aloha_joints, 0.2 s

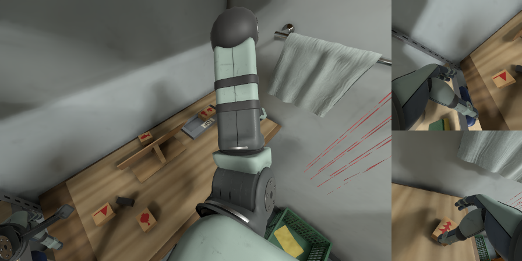R joints 149 32 -69 122 8 16 77, 142 -661 954, 29 -28 -92, -70 -72 0, 72, tips 12 -3 105, 20 82 105, 5 82 105, -8 34 55. L joints 153 12 56 132 52 -2 23, 411 60 1057, -1 0 -100, -100 -1 1, 81, tips 13 10 103, 18 -89 104, 3 -89 105, -11 -90 102. Torso joints 736. Base. Head -59 49. Camera 94 -69 1467, 34 -56 -75, -85 -52 0
[2.666, 0.204, 0.971, 2.304, 0.914, -0.032, 0.409, 1.00, 0.013, 0.010, 0.103, 0.018, -0.089, 0.104, 0.003, -0.089, 0.105, -0.011, -0.090, 0.102, 2.594, 0.555, -1.201, 2.136, 0.140, 0.284, 1.343, 0.89, 0.012, -0.003, 0.105, 0.020, 0.082, 0.105, 0.005, 0.082, 0.105, -0.008, 0.034, 0.055, 0.736, 0.000, 0.000, 0.000, -1.022, 0.849]

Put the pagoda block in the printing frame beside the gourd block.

[2.666, 0.204, 0.971, 2.303, 0.914, -0.033, 0.409, 1.00, 0.013, 0.010, 0.103, 0.018, -0.089, 0.104, 0.003, -0.089, 0.105, -0.011, -0.090, 0.102, 2.580, 0.571, -1.184, 2.137, 0.147, 0.303, 1.354, 0.90, 0.012, -0.003, 0.105, 0.020, 0.082, 0.105, 0.005, 0.082, 0.105, -0.008, 0.034, 0.055, 0.736, 0.000, 0.000, 0.000, -1.019, 0.849]
